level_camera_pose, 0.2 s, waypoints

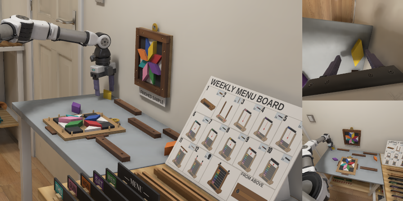R -181 563 2130, 7 100 4, 65 -7 75, 74. Base. Camera 598, 1 27 96, 100 -4 0
R455641783507600504565493575074 B500500500

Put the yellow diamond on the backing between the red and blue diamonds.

R455641783507600504565493575034
